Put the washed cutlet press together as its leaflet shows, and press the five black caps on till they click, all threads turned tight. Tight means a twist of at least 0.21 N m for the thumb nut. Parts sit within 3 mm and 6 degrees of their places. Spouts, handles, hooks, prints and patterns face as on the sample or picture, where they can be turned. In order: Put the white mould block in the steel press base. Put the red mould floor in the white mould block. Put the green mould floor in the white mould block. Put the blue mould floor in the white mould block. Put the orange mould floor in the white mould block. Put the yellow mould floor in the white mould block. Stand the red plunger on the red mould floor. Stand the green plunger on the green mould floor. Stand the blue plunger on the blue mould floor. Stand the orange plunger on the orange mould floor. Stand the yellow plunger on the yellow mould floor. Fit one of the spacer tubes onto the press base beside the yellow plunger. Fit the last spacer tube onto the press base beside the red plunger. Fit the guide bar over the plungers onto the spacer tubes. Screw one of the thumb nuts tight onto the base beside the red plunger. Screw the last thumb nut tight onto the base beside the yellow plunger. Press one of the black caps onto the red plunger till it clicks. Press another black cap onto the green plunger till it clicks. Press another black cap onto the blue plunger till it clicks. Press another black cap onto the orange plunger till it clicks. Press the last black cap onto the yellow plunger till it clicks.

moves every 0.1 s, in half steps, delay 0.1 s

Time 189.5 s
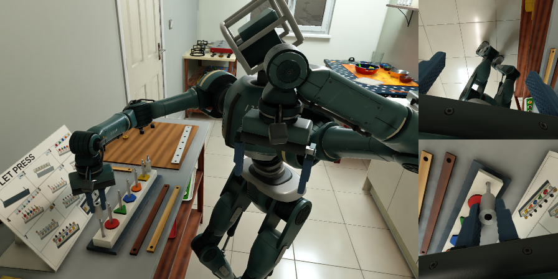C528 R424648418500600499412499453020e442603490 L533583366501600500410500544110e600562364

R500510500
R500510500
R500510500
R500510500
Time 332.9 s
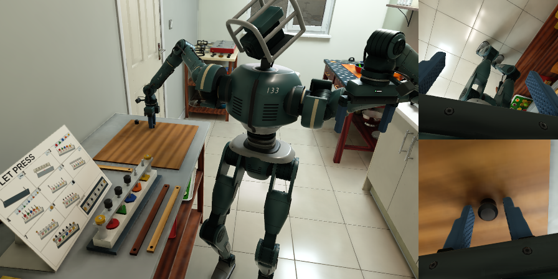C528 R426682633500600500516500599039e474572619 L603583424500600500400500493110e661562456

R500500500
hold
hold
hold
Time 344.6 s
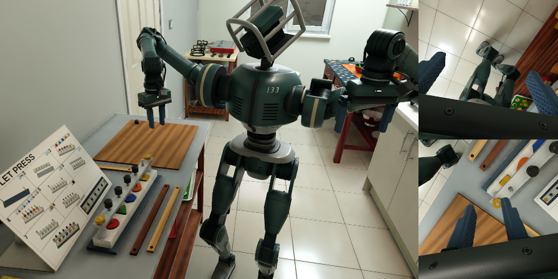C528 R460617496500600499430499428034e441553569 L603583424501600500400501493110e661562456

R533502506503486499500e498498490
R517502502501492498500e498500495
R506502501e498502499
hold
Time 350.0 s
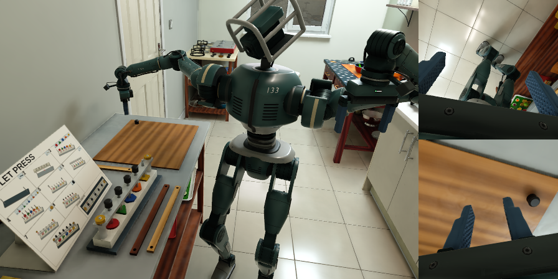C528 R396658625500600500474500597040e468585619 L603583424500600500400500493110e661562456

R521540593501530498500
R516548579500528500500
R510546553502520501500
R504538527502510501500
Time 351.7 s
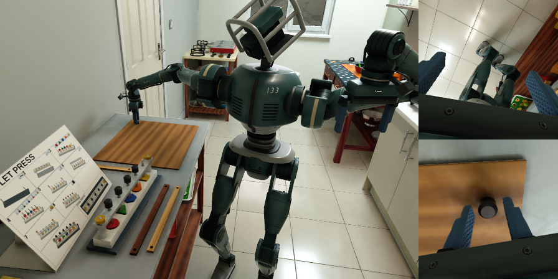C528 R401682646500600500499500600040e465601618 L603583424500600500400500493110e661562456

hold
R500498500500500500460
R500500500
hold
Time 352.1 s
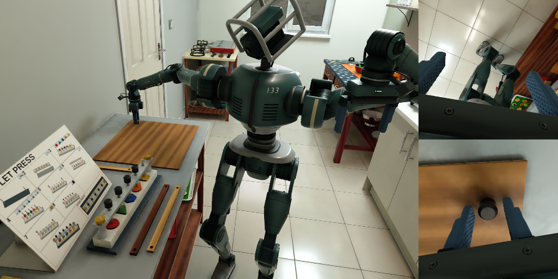C528 R401682646500600500499500600031e465601618 L603583424500600500400500493110e661562456

hold
hold
hold
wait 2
R500480496
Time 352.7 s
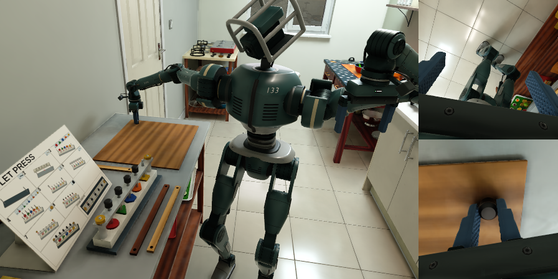C528 R401682646500600500499500600024e465601618 L603583424500600500400500493110e661562456

R502460488
R513448459e534458521
R522448430
R525456411498500499500
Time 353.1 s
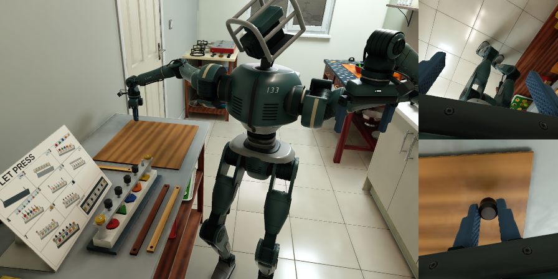C528 R403672637500600501499499600024e472592622 L603583424501600500400501493110e661562456

R526466401
R529474395498502499500
R530480393
R528482393e512474499
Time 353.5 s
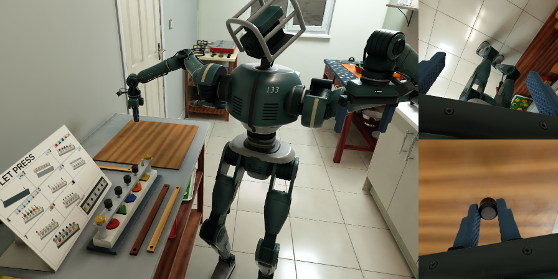C528 R409665615500600501499499600024e477581623 L603583424501600500400501493110e661562456

R530482393498502499500e504482497
R530482393e497480494
R529482395e487484491
R527484394e481488490
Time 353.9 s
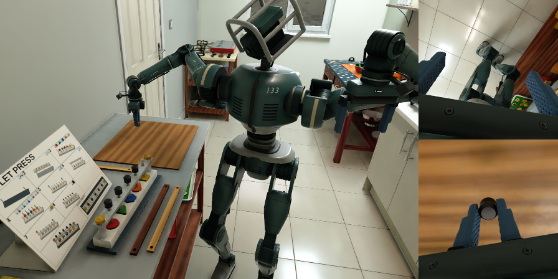C528 R415661592500600501500499600024e477577622 L603583424500600500400500493110e661562456

R527482394498500499500e474494489
R529482395
R527482394498502499500
R527482394
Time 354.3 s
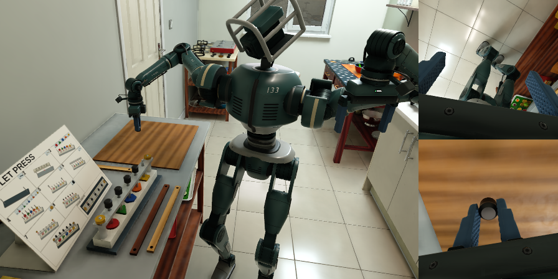C528 R421657569499600500501500600024e470576618 L603583424500600500400501493110e661562456

R529482395
R529482395e441518466
R529482395499502497500e435526461
R527482394e431528451
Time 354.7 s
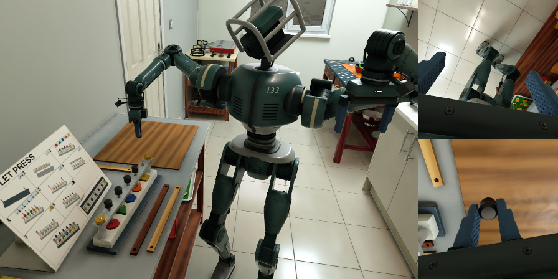C528 R427653546500600500502500600024e457579611 L603583424500600500400501493110e661562456

R529482395e430528444
R528482397e429534433
R528482397e430544424
R527484394500502500500
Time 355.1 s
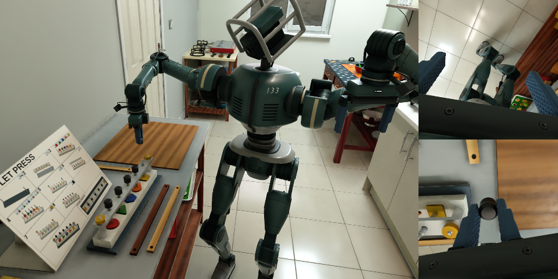C528 R433649523500600500502500600024e441586597 L603583424500600500400500493110e661562456

R527486394
R527490399
R525492407
R520502429
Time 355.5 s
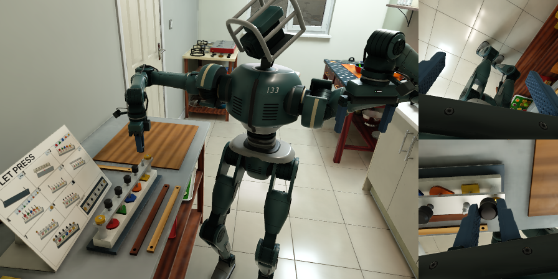C528 R438647501500600500503500600024e430596575 L603583424501600500400501493110e661562456

R512512457
R506512480
hold
hold
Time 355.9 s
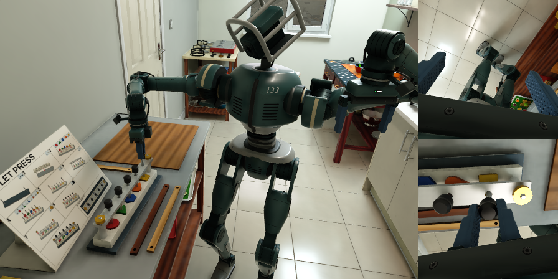C528 R440648495500600500503500600024e428599568 L603583424500600500400500493110e661562456

hold
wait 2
R499504502
R497508501
R497510501
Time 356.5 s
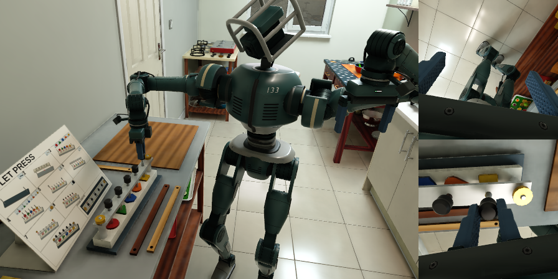C528 R440649495500600500503500600024e428599569 L603583424500600500400500493110e661562456

R500512500
R500512500502500501500
R500510500
R500510500
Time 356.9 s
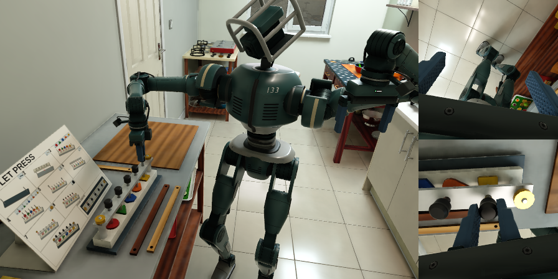C528 R439652495500600501503499600024e428600568 L603583424500600500400500493110e661562456

R500510500
R500510500
R500514500
R500518500
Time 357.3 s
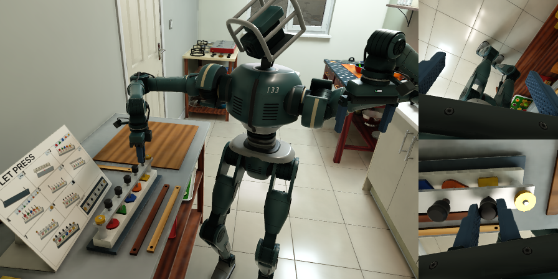C528 R439653495499600500503500600024e428600568 L603583424500600500400500493110e661562456

R502522501
R502526501
R499530502501500498500
R498502499500500500500
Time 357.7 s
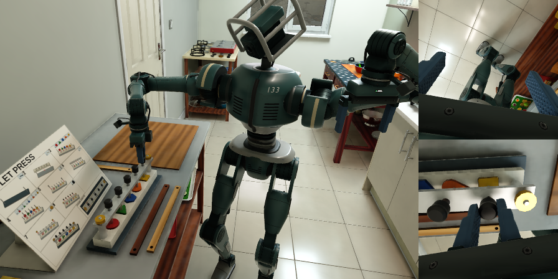C528 R439653495499600500503500600024e428600569 L603583424500600500400500493110e661562456

R500500500501500498500
hold
hold
hold
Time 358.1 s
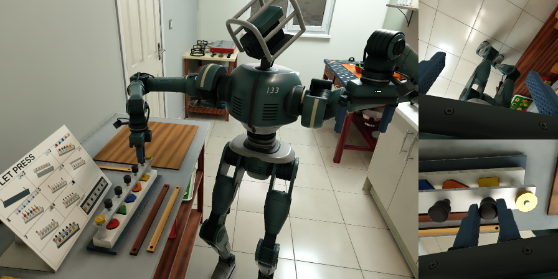C528 R439653495499600500503500600024e428600569 L603583424500600500400500493110e661562456

hold
R500502500501500498510
hold
R500500500
hold
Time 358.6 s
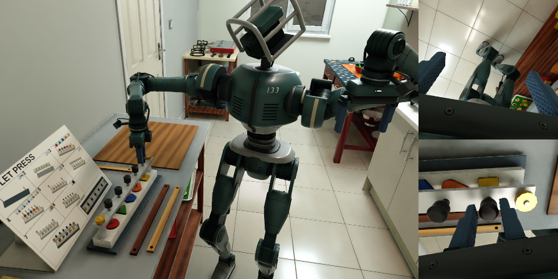C528 R439653495500600500503500600034e428600569 L603583424500600500400500493110e661562456

hold
hold
R500480500
R501456503500500500526
R504430505
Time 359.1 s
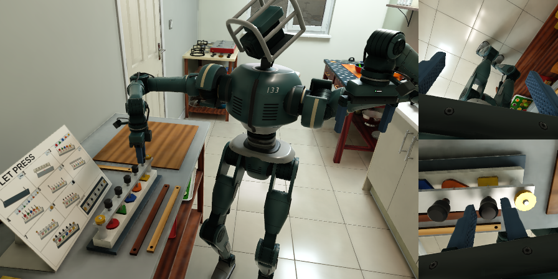C528 R439650495500600500503500600034e428599569 L603583424501600500400501493110e661562456

R512412511
R524410519
R532418529
R529438527
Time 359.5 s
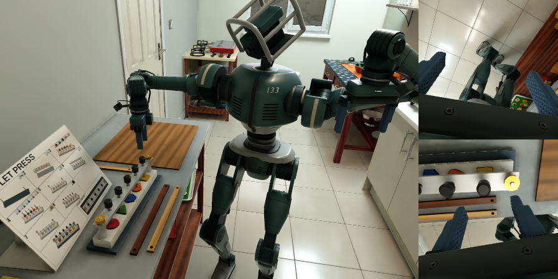C528 R443632498500600500503500600060e428596569 L603583424500600500400501493110e661562456

R521460520
R510482510
hold
R500500500
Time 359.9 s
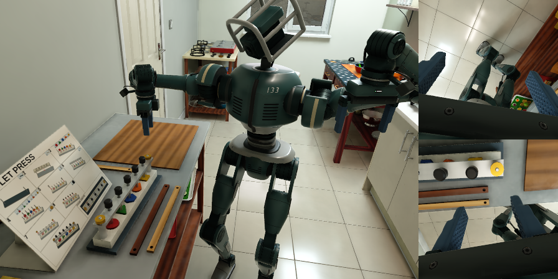C528 R447624502500600500503500600060e428595569 L603583424500600500400501493110e661562456

hold
hold
hold
hold
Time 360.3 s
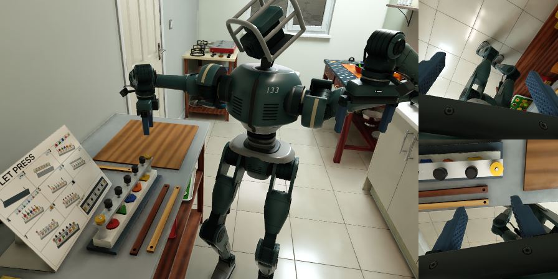C528 R447624502500600500503500600060e428595569 L603583424500600500400500493110e661562456

hold
hold
hold
hold
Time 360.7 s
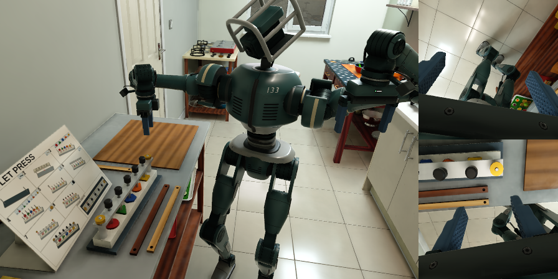C528 R447624502500600500503500600060e428595569 L603583424500600500400500493110e661562456

done
